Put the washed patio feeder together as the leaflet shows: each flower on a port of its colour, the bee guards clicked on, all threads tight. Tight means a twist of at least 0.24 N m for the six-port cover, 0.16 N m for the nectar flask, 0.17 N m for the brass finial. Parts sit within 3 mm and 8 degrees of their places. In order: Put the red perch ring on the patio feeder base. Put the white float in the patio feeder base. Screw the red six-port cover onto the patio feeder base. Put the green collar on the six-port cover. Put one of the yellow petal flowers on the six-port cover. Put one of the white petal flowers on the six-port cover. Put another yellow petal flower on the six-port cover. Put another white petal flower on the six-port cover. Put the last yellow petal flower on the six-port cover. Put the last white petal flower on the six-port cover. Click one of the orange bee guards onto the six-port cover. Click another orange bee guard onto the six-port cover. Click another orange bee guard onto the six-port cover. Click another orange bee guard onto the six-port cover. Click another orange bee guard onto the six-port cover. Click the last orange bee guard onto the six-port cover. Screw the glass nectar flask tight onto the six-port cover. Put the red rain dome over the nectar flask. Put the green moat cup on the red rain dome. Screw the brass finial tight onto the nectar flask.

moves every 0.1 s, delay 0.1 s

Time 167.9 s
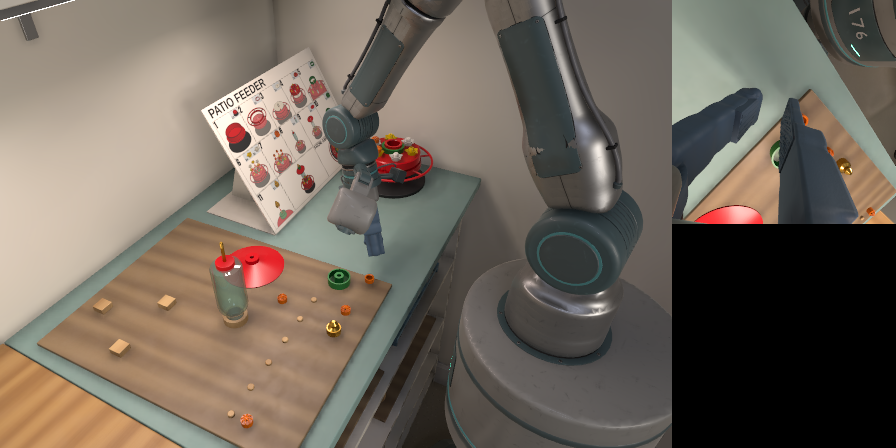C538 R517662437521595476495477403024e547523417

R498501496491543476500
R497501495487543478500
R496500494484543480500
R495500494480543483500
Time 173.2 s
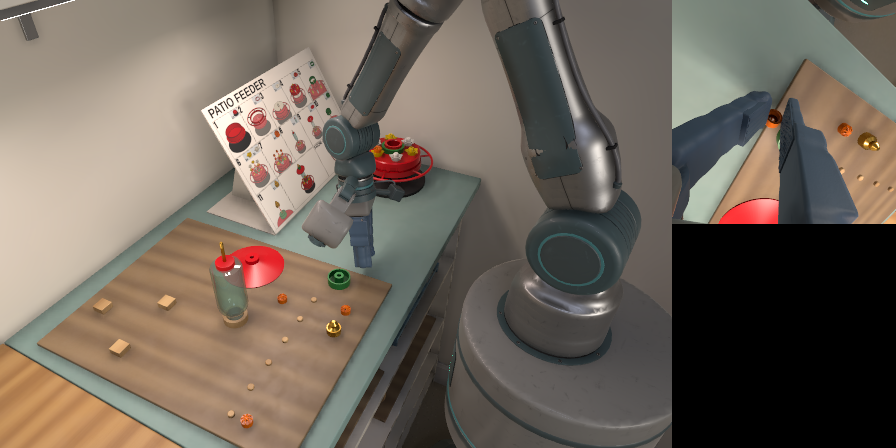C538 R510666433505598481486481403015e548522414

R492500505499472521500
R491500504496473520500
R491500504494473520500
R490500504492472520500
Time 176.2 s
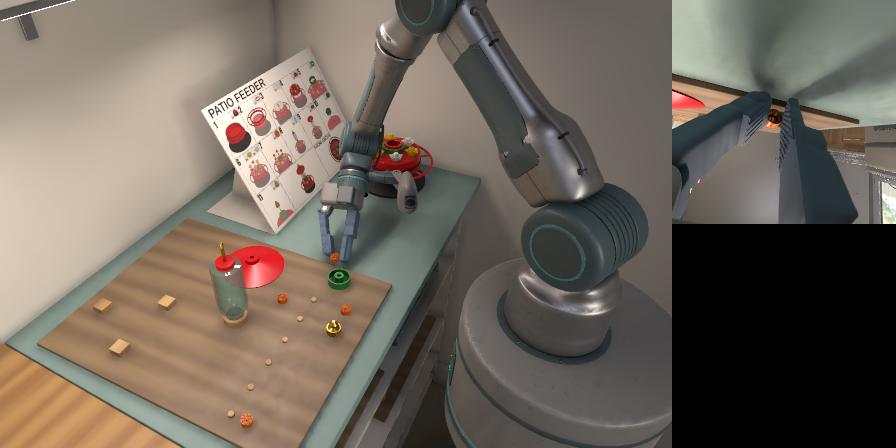C538 R500670440482564425595491470017e540547450

hold
hold
hold
R502496499
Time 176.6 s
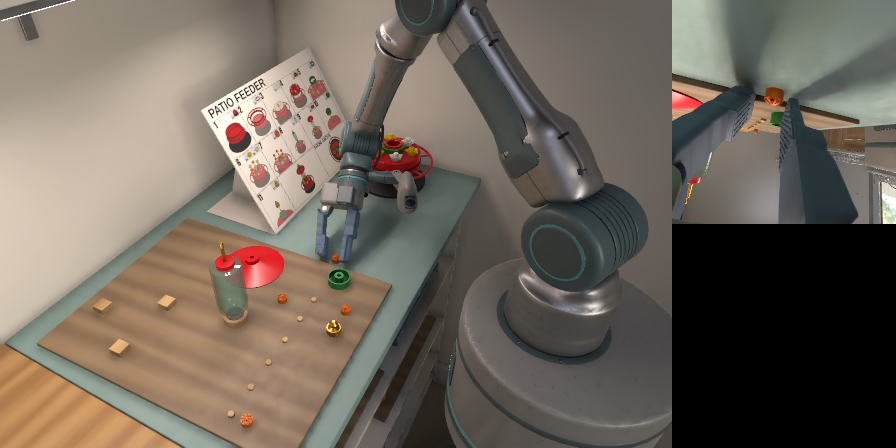C538 R500670440482564425595491470031e540547450

R504492500
R505484504
R504478508
R503477510
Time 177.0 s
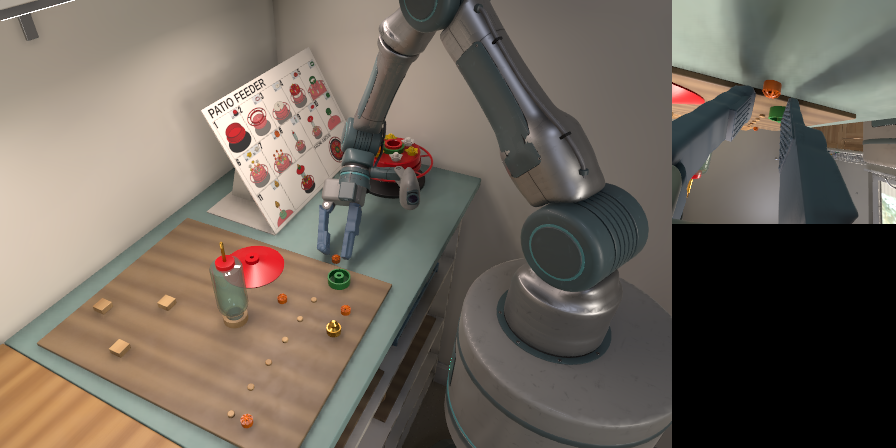C538 R501667441482564425595491470031e541545449

R502481507
R501489503
hold
hold
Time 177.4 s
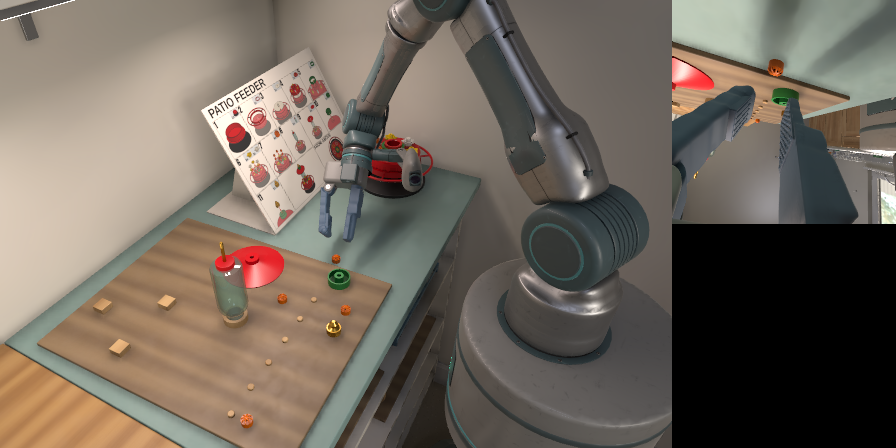C538 R502660445482564425595491470031e545541447

hold
R500498499505501497491
R499499499510502494500
R497501498517503490500
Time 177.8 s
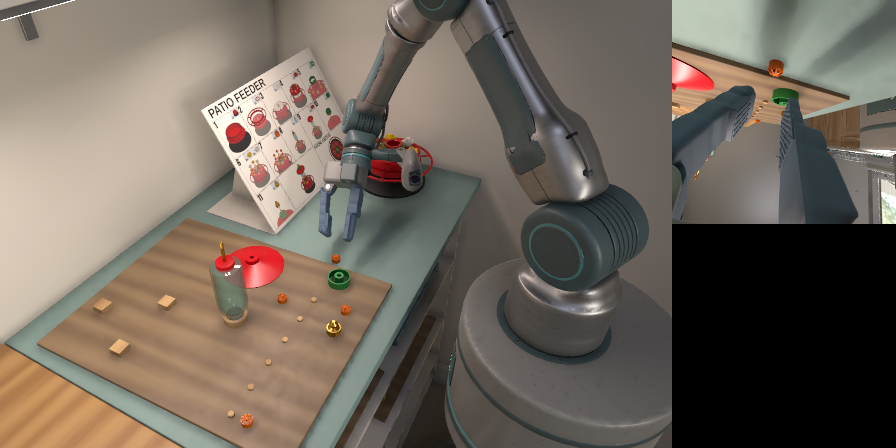C538 R502660445483566427595490469031e545540446

R497504498523504485500
R496506499528504480500
R497508499530505478500
R496508500528505479500
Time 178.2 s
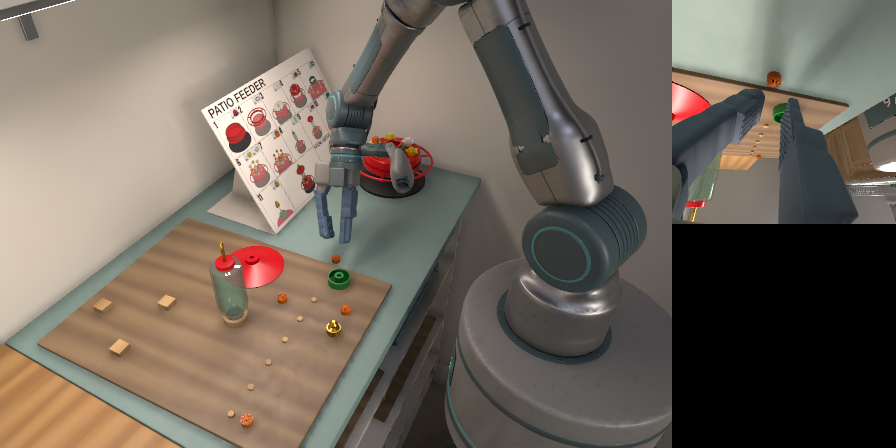C538 R500662444496587451590482460022e544531432

R498506500524504482500
R499505500517503487500
R500504500510502492500
R501503500505501496500
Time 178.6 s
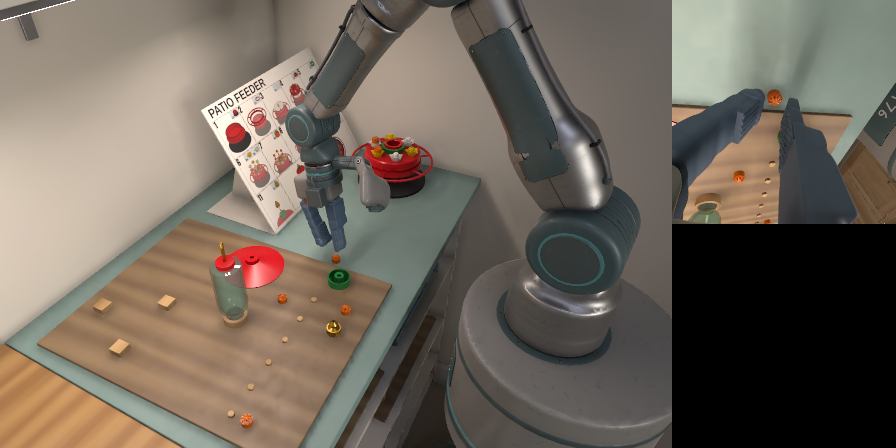C538 R499665444517597482581476447022e537529420

hold
hold
hold
hold
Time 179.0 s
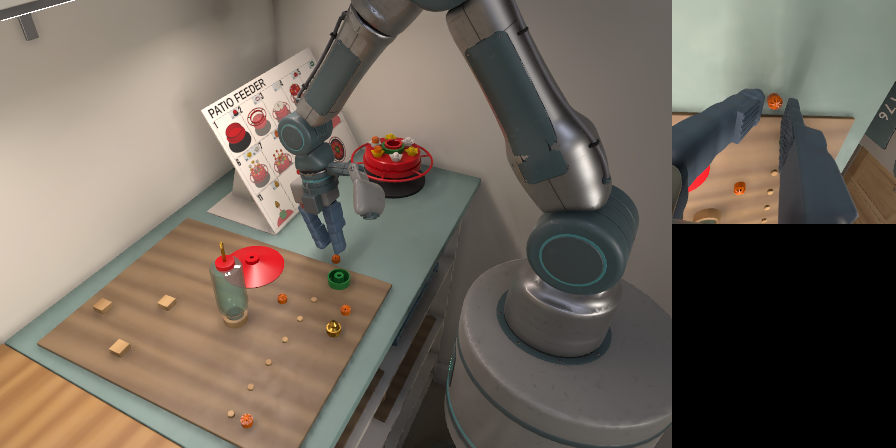C538 R499666444521597486580475446022e536530419

hold
R501499500
R502499500
hold
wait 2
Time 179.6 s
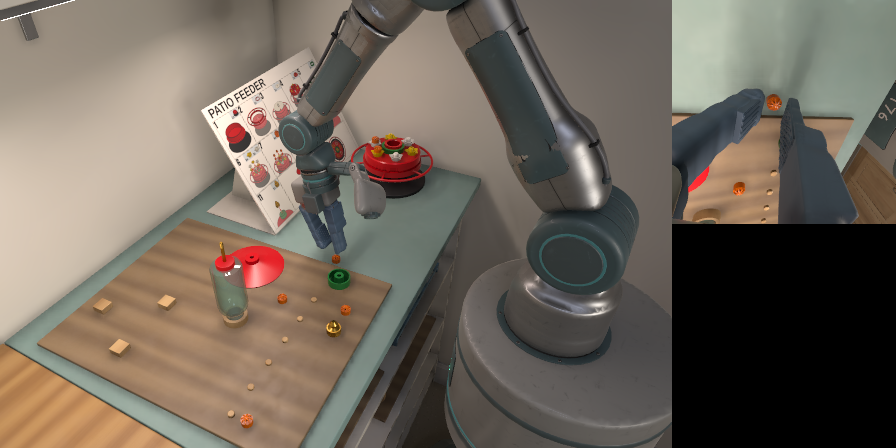C538 R499666445521597486580475446022e536530419

R501506497
R501514495
R502518495
R503515497
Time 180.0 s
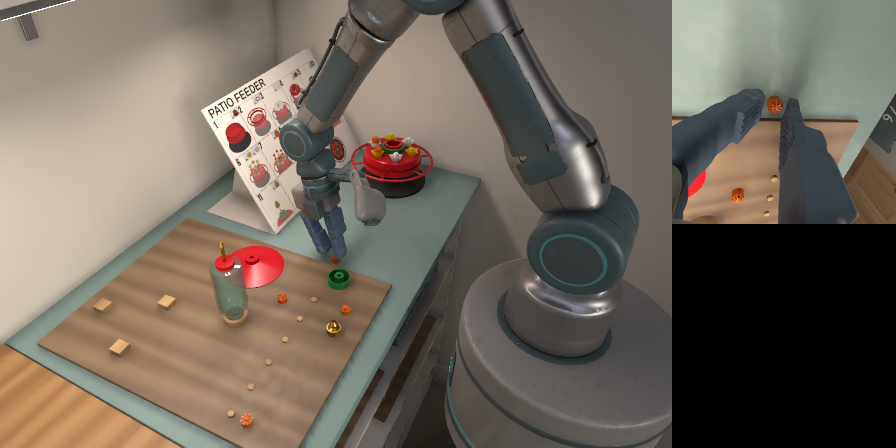C538 R499670444521597486580475446022e534531420

R502508498
hold
R501500499
hold
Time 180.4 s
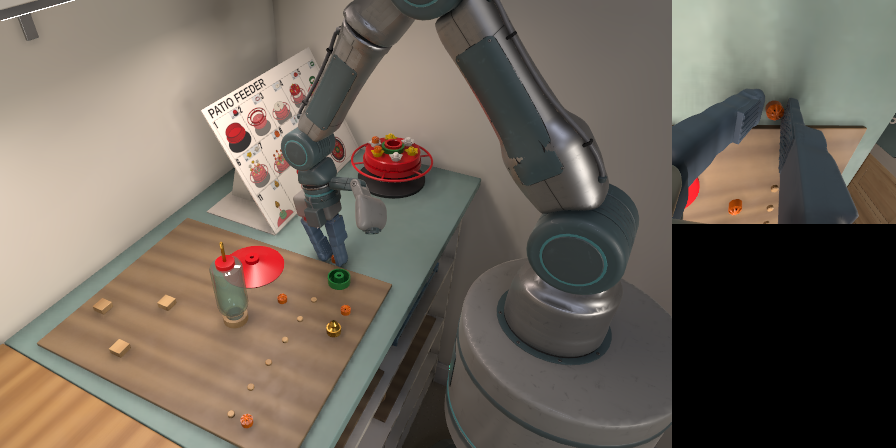C538 R500673443520597486580475445022e532533421

R501500499499500500493
hold
hold
hold
hold
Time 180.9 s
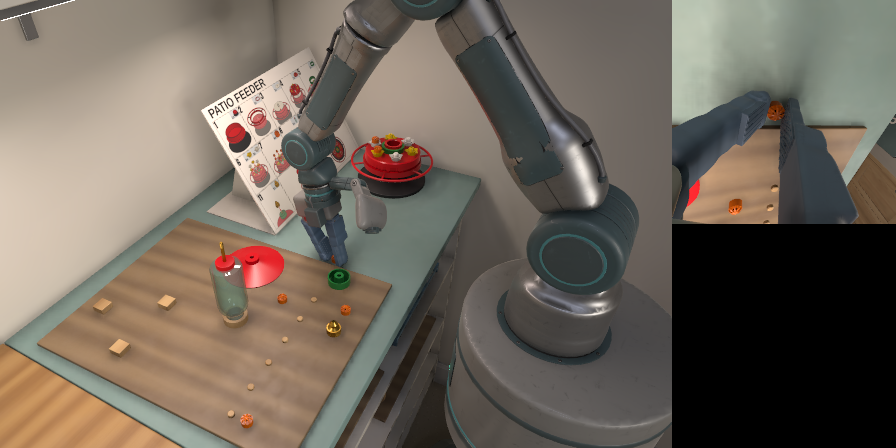C538 R500673443520597486580475446016e532533422

hold
R501498499
R501490500
R503481503500499500500
R511476517500494500500
R520476534500488500500
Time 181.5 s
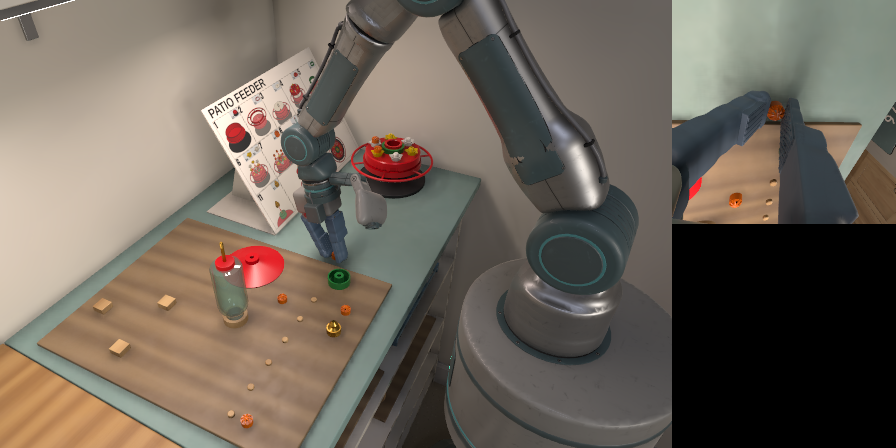C538 R500670444521597486580475446016e534531421

R527477547500484500500
R530478552500482499500
R531478554500481499500
R531477554501481499500
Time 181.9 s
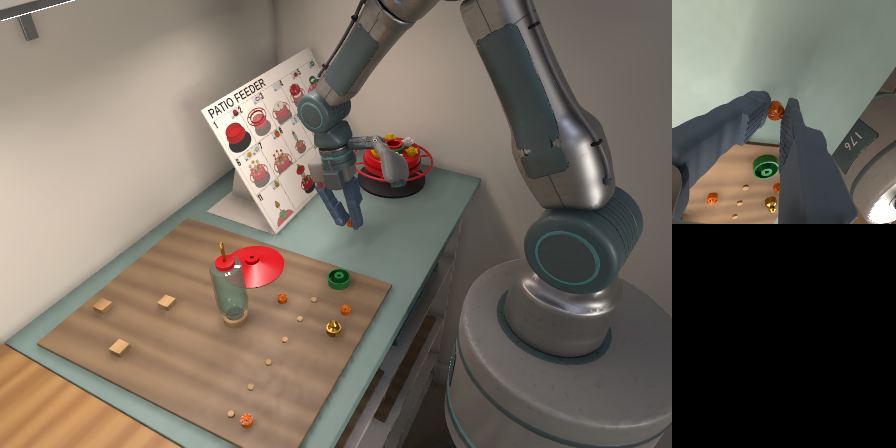C538 R510660461523597490590475464016e543528424

R531477554501481499500
R530477555501481499500
R530478555501481499500
R530478554501482499500
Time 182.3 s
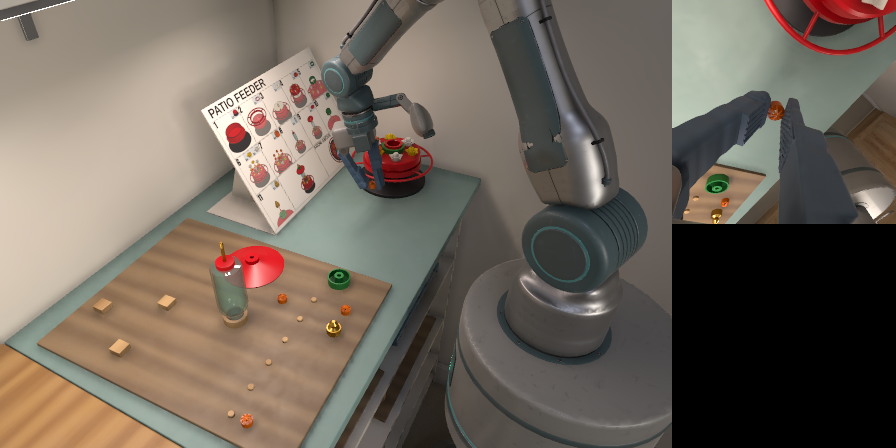C538 R522651484525597496596475490016e551527430

R528480549501483499500
R524484542501485500500
R516494529501490500500
R509502516501494499500
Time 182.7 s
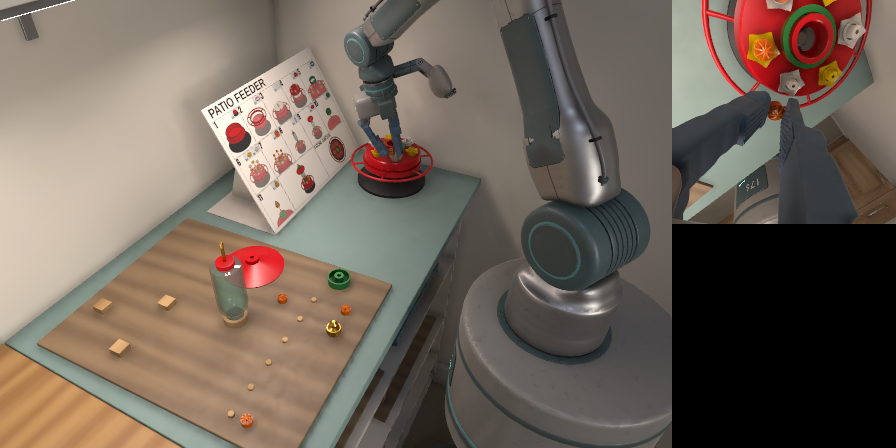C538 R534644505525597502596475514016e557528435

R504504506
hold
hold
hold
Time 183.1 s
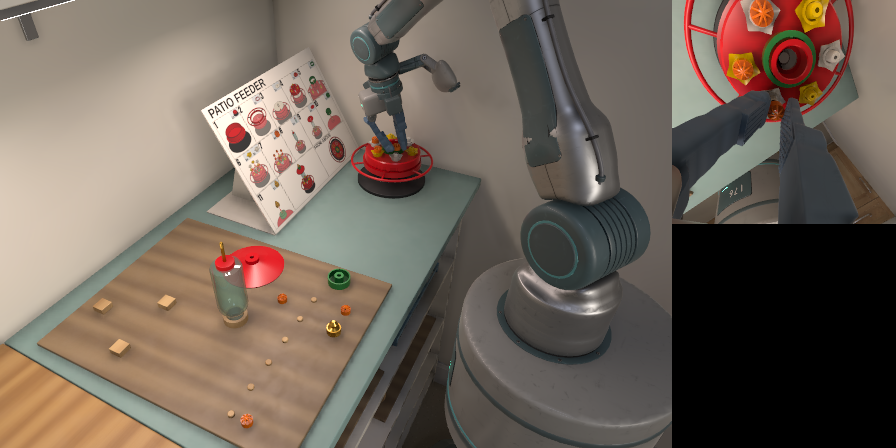C538 R536645510526596504595474518016e557529438

hold
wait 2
R499499498
hold
hold
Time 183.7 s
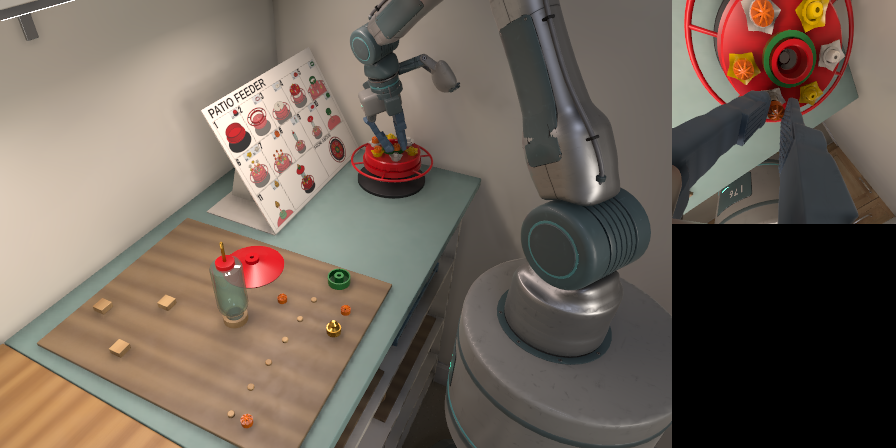C538 R536645510526596504595474518016e557529438

R501498499
hold
R501500499
R502504499
R502506499500500499500
R502505499
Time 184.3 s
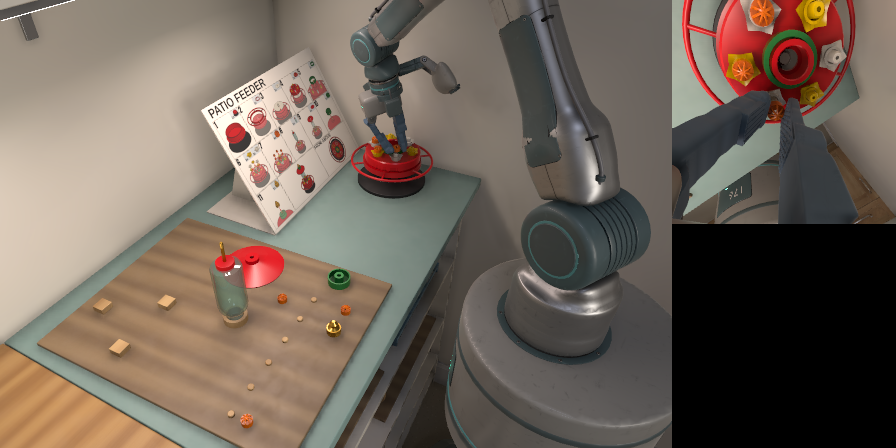C538 R536646510526596504595473518016e557529438

R500504499
R500504499
R500503498
R501501498
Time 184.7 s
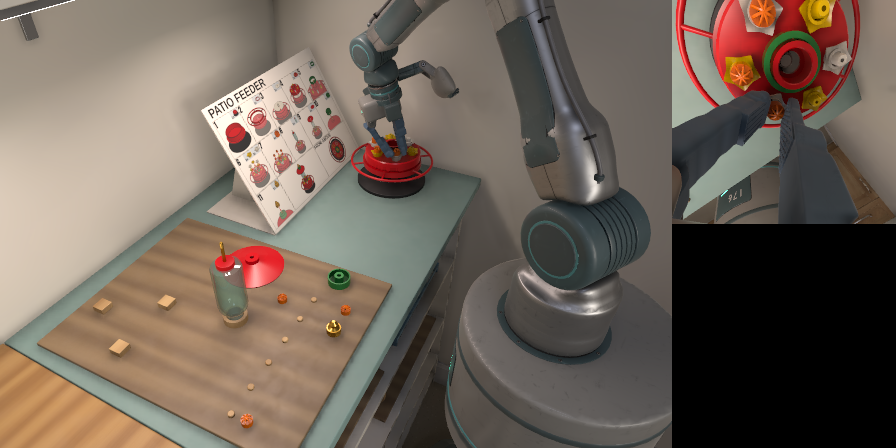C538 R536649510527596504594473518016e556530439

hold
hold
hold
R500503499500500500494
R500506499
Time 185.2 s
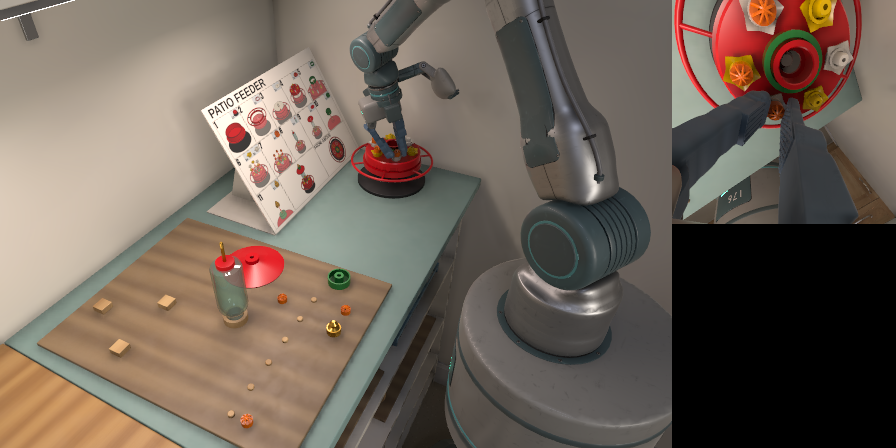C538 R536649510527596504594473518016e556531439

R500510499500500500494
R500512498
R501512498
R501511498
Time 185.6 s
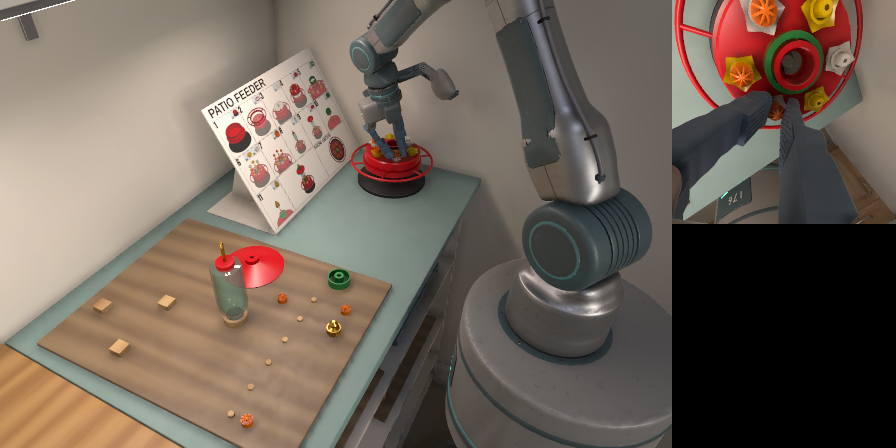C538 R536649510527596505594473518015e556531440

R501505499
R501500499
R501497499
R501495499
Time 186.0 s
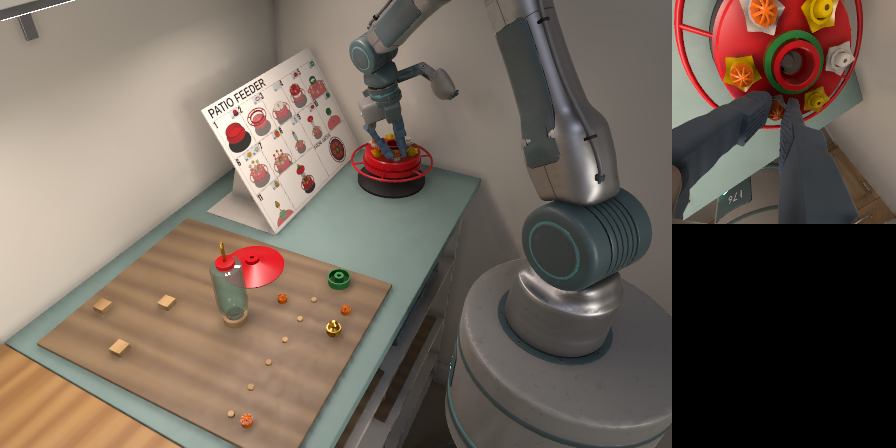C538 R536649510527596504594473518015e556531440

hold
hold
hold
R501496498500500500510
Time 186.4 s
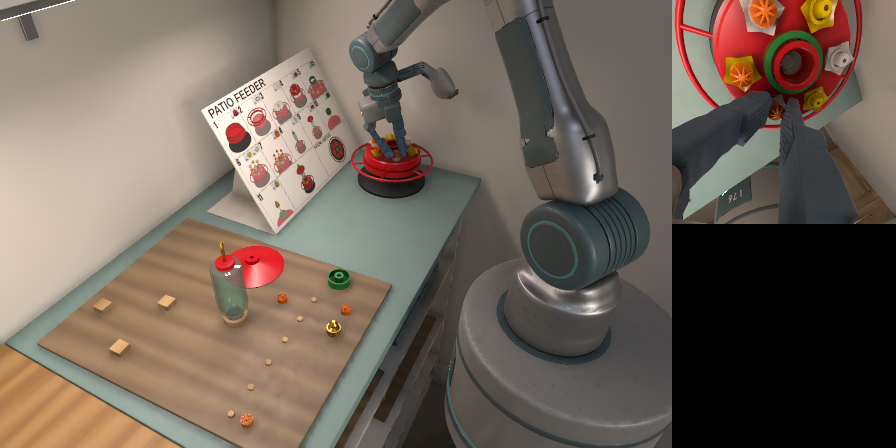C538 R536649510527596504594473518015e556531439

R501496498500500500507
hold
hold
R500498499
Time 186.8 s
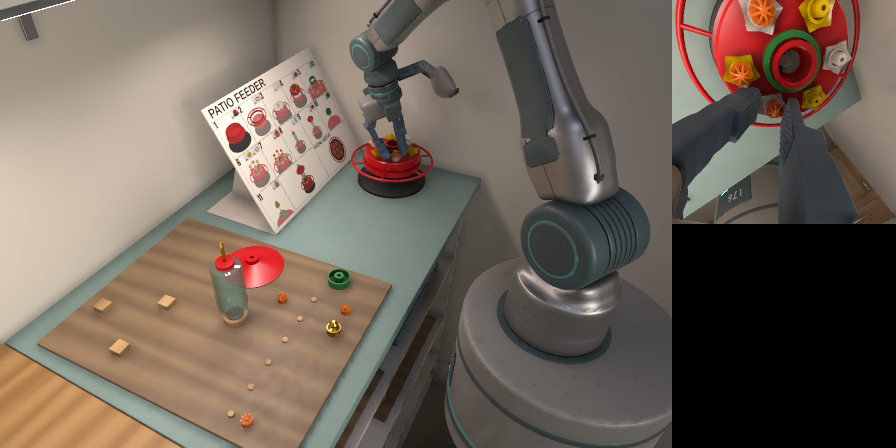C538 R537648510527596504594473518023e556530439

R499493499
R497486497
R492484485501505500500
R486488470501511500500
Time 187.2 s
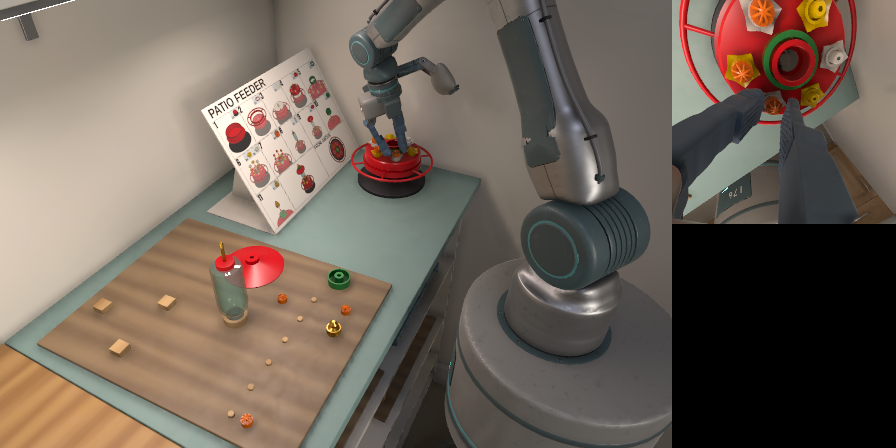C538 R536646510527596504594473518022e557530438

R480496454500516500500
R475503445500519501500
R473507439500521501500
R473507438500522500500
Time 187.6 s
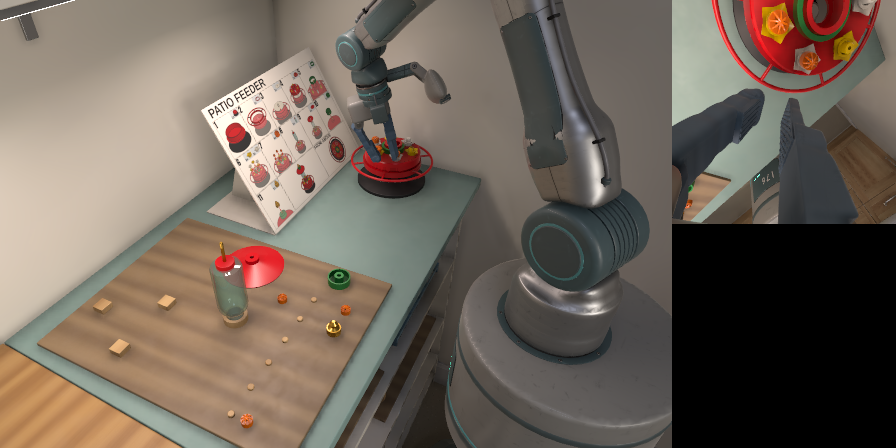C538 R528644493527596499596473498022e555526430

R474507438499522500500
R473507439499522501500
R473507439499522501500
R473506438499523501500
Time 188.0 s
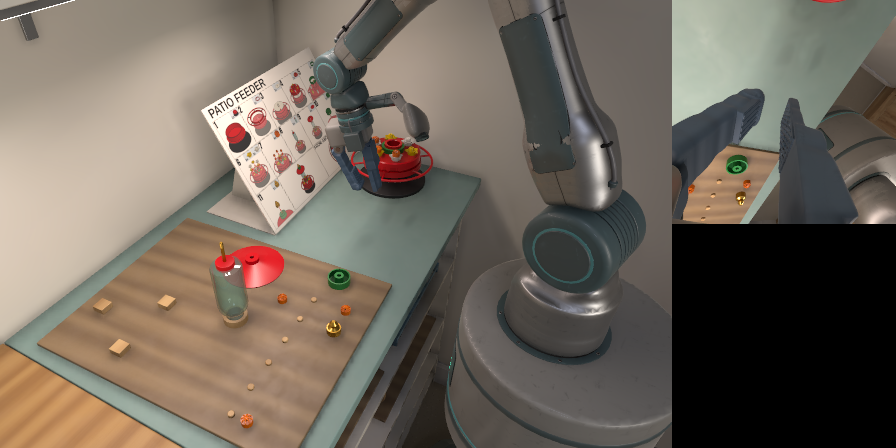C538 R517647468526596492591473468022e551523421

R473506438499523501500
R472507439499522501500
R472507439499522501500
R472507439499522501500
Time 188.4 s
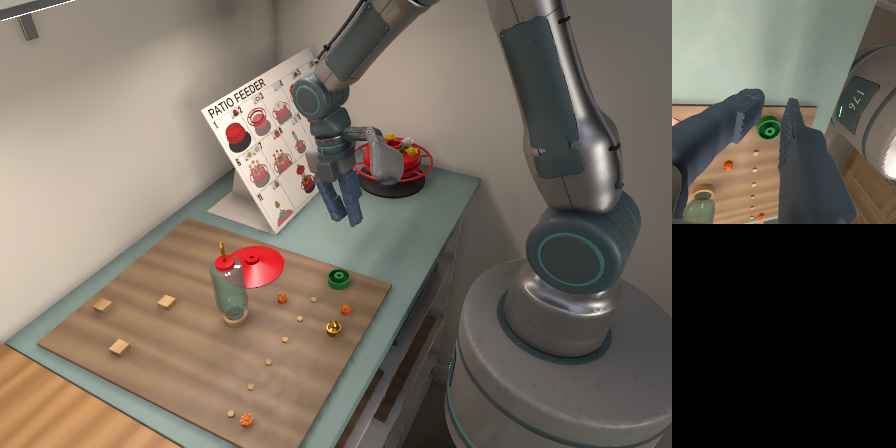C538 R505650443521596484576474441022e547521413

R473507439499522501500
R472507440500522501500
R472507440500522501500
R472507440499522502500
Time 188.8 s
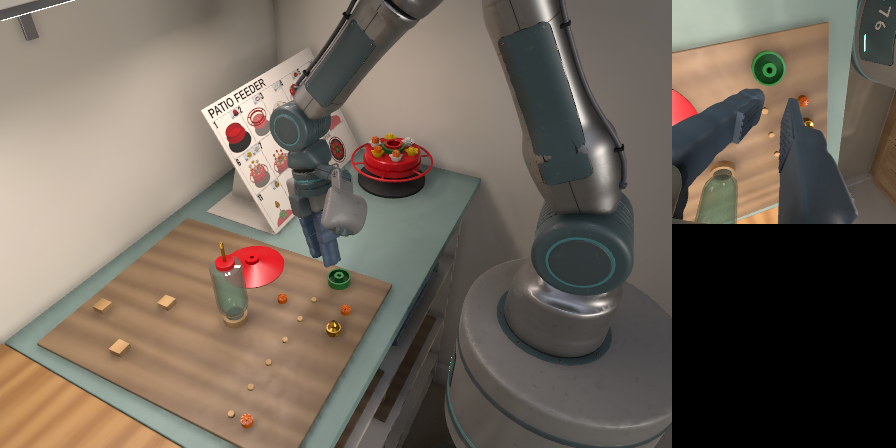C538 R494653417515597479554474420022e543521404

R472507440499522502500
R472507440499522501500
R472507440499522501500
R472507441499523501500
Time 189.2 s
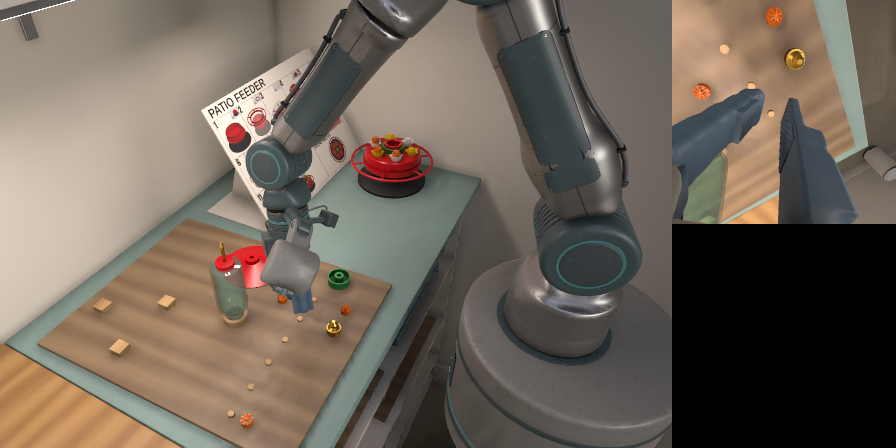C538 R482657392508597476526475407022e538522395

R472506441500523502500
R472506442500522502500
R474506447499520501500
R478506455499517501500
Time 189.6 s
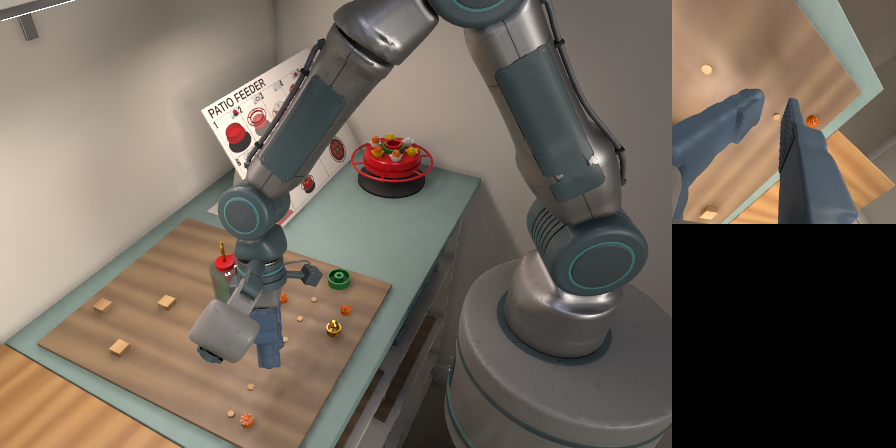C538 R471660367499597476495476403022e533525384

R484506468499512501500
R491505479499507502500
R496504491
R499501497499501501500
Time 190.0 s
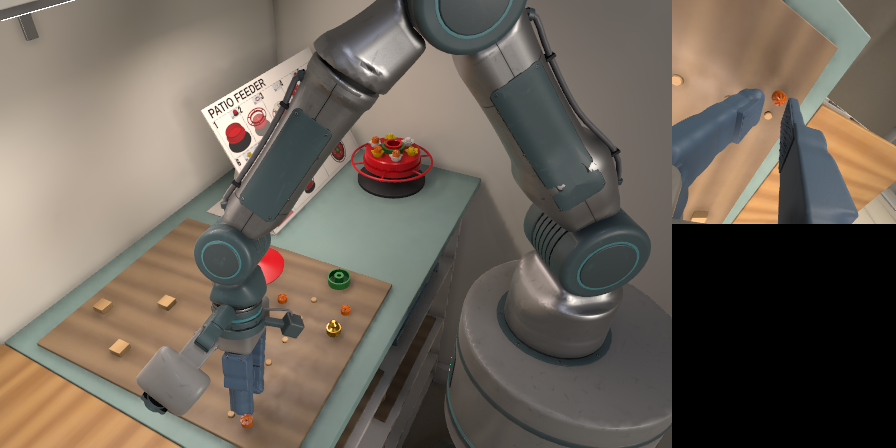C538 R463663352495597476477476406022e529528377

hold
hold
hold
hold
R502498501
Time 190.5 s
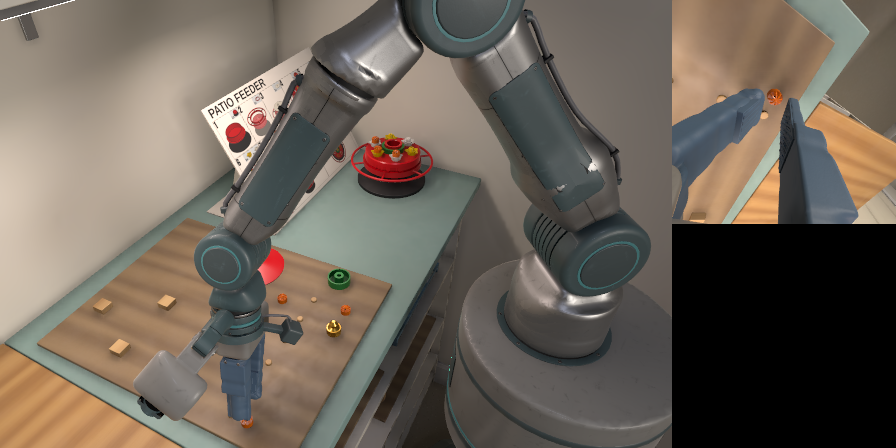C538 R463664352494597475476475406022e528528377

R502498502
R502498502
hold
hold
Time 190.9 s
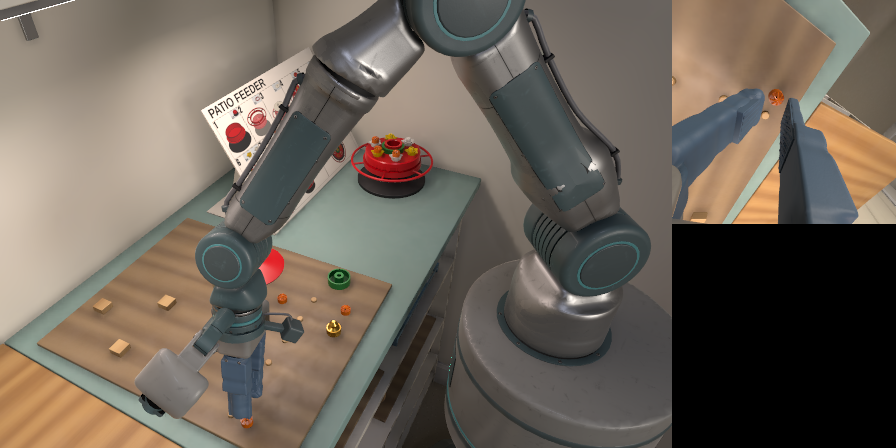C538 R463663352494597475476475406022e528528377

R502507497
R502515495
R502518495
R501515498
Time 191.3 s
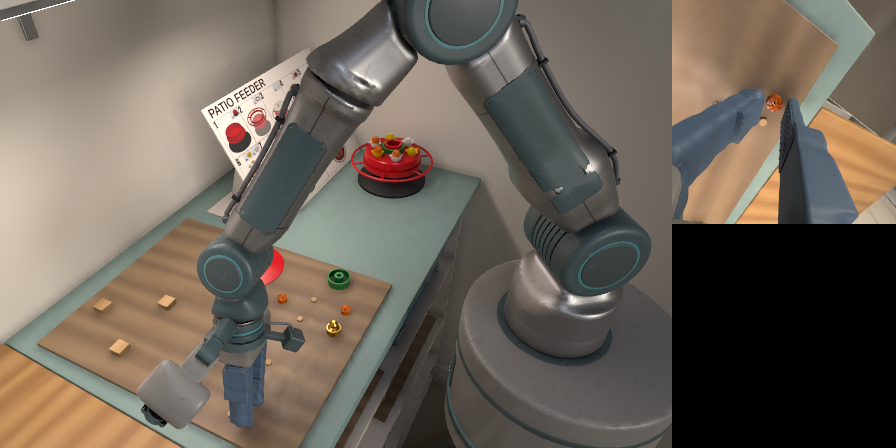C538 R463668351494597476476475406022e526530376

R502509499
hold
hold
R501500500
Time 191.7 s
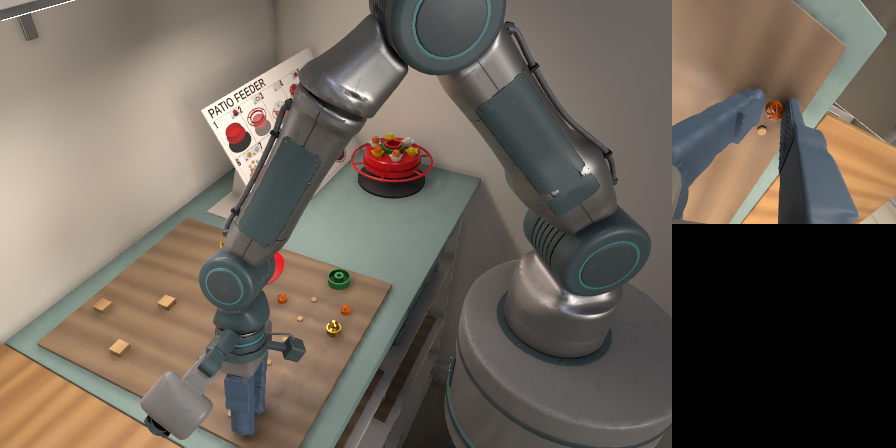C538 R463671350494597476476475406022e524532375

R501500500500500500493
hold
hold
hold
hold
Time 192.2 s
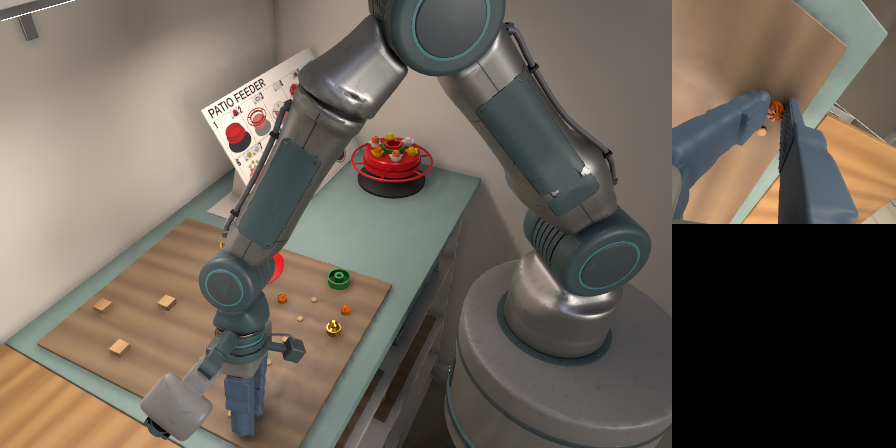C538 R463671350494597476476475406017e523532375

hold
R501497501
R503491503500501500500
R506484509500503500500
R513482525500508500500
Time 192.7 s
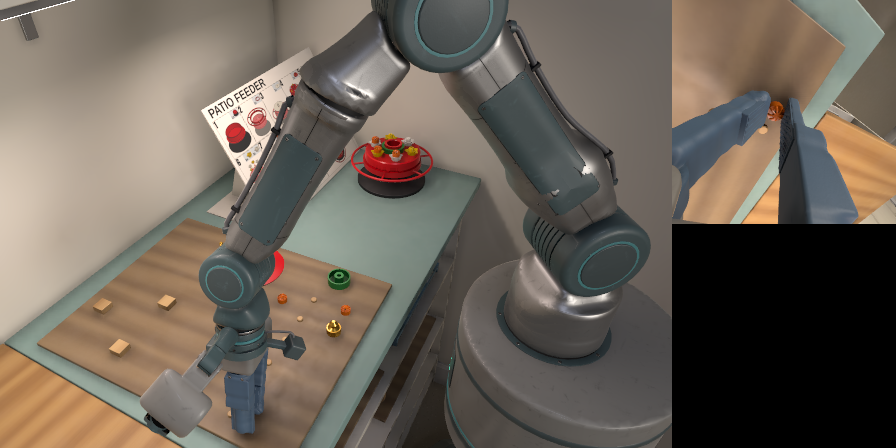C538 R464669351494597476475475406016e524531376

R521485542500513500500
R528487553500518500500
R530488557500519500500
R531488559500520500500
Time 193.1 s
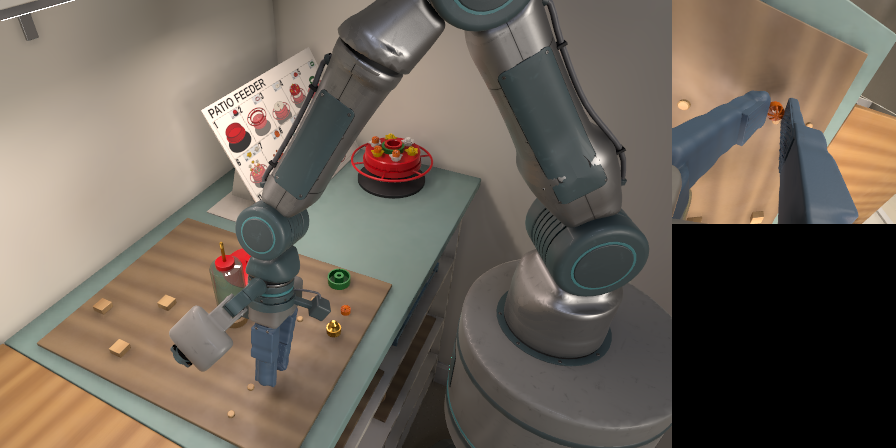C538 R472663369489597477457474414016e534524383

R531488560500520500500
R531487560501520500500
R531487560501520499500
R531488560501520499500
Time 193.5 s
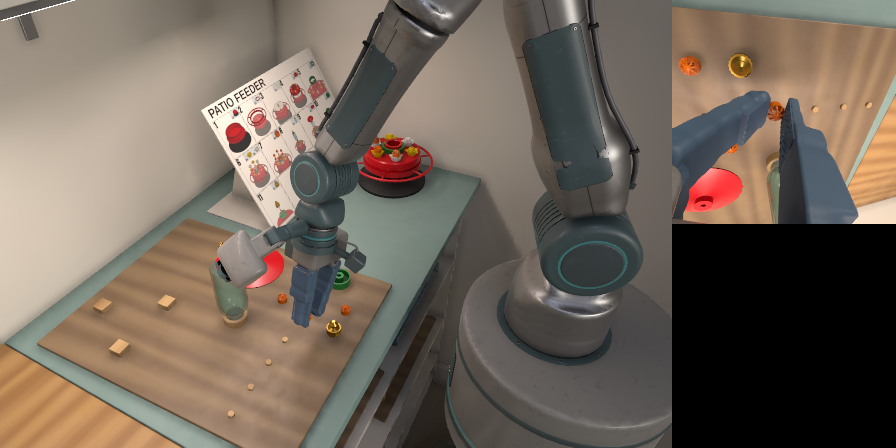C538 R485658394482596480434473430016e547518393

R530488560501520500500
R530488560501520500500
R531488560501520499500
R531488560501520499500
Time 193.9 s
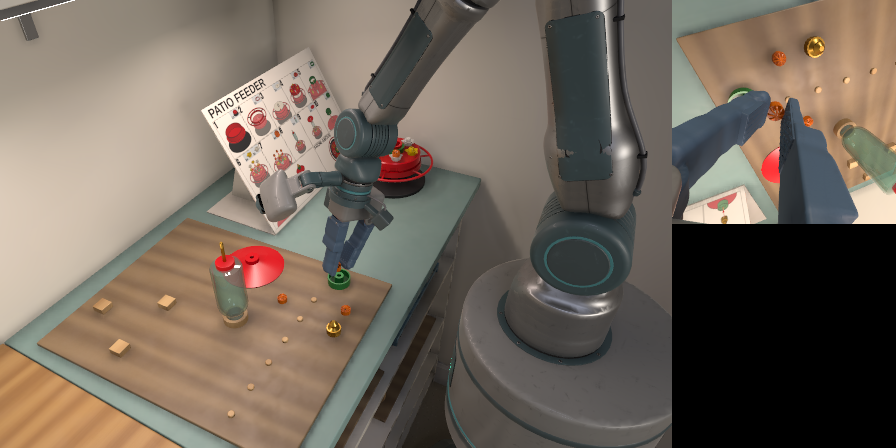C538 R497653419477596486417473452016e559515400

R530488560501520499500
R530488561501520499500
R530488561501520499500
R530487561502520499500
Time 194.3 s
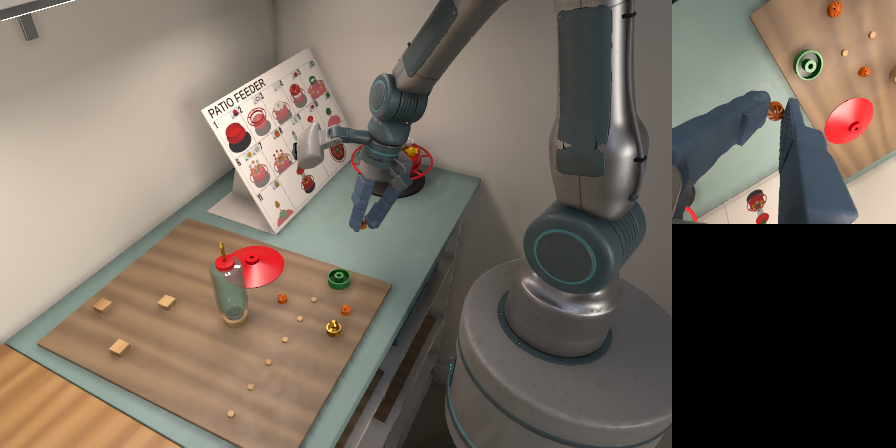C538 R509649445474596492406473478016e567514404

R531488560502519499500
R530489561501518499500
R530490562501517499500
R529491562501516499500
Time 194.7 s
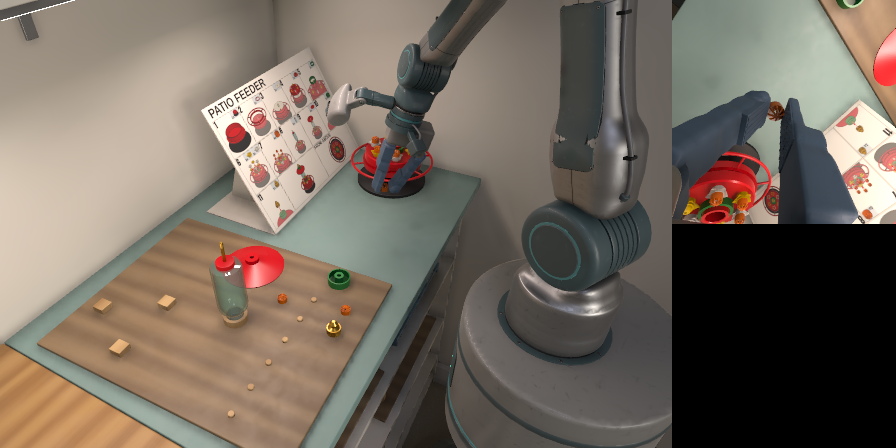C538 R522644470473596500404473504016e571514410

R529493562501514499500
R528496562501510499500
R526499562501507499500
R523501558501504499500
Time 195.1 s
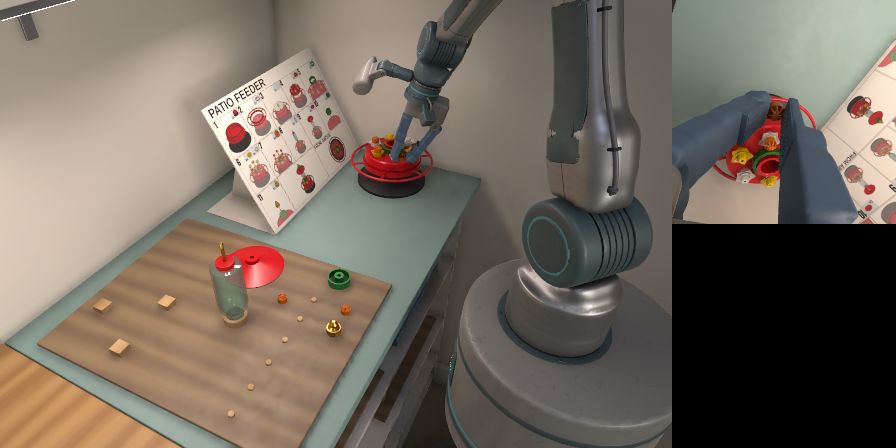C538 R534642496474596504406473521016e573518422

R520502550501502500500
R514504536502501500500
R509505522
R504503509
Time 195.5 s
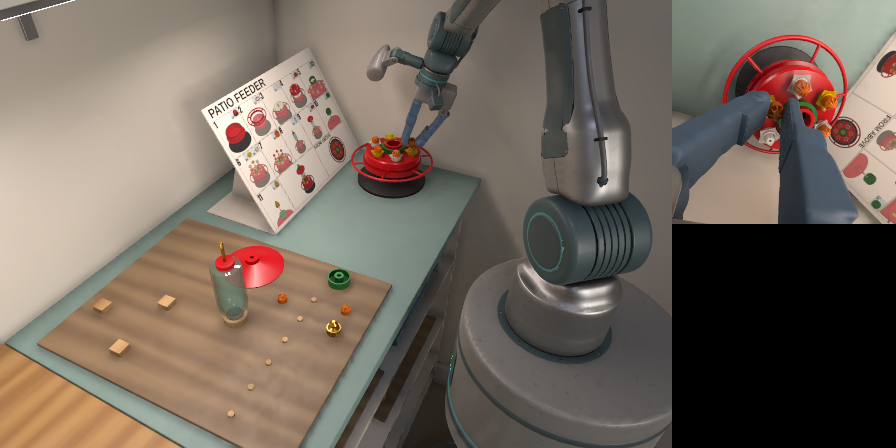C538 R541644515474596506407473523016e574524436

hold
R500499499
hold
hold
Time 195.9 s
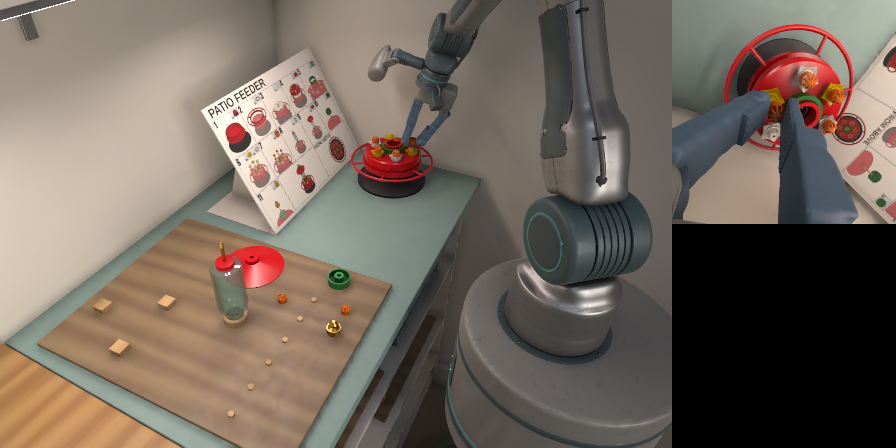C538 R541644517474596506406473523016e574525438

hold
R500499498
R499499497
hold
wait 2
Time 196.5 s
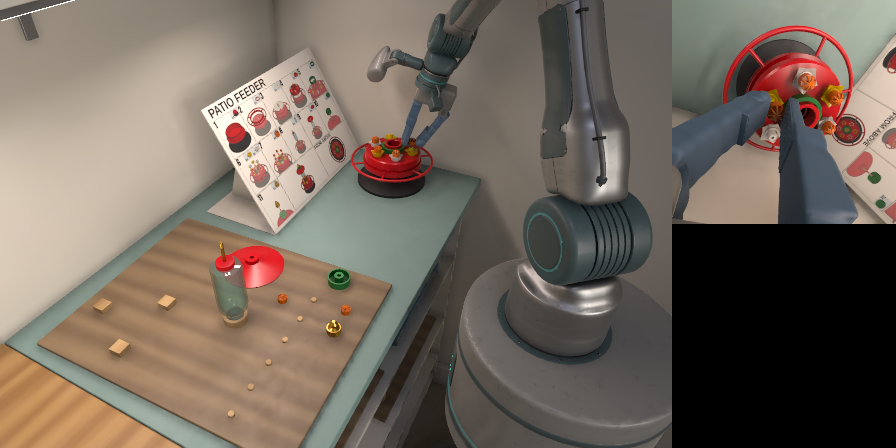C538 R541645516474596506406473523016e574525437

R501502500499500499500
R501505501499500498500
R501506500
R501505498
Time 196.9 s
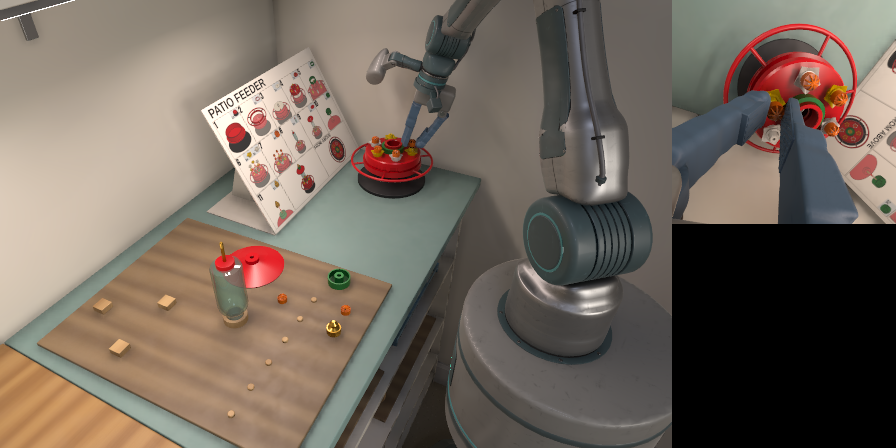C538 R541646517476597505406475523016e574526439

R501504498
R500504499
R500502499
hold
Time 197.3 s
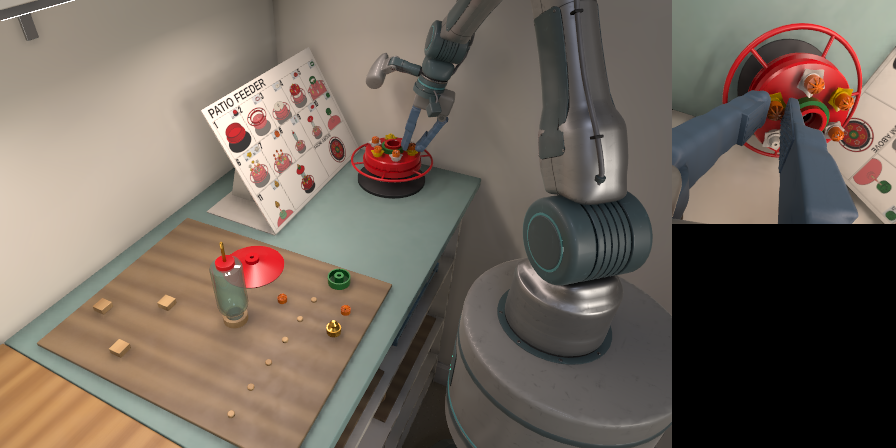C538 R541649517476597505406475523016e573527440

hold
R501503499500500500494
R501507499
R501510498500500500494
R500512498
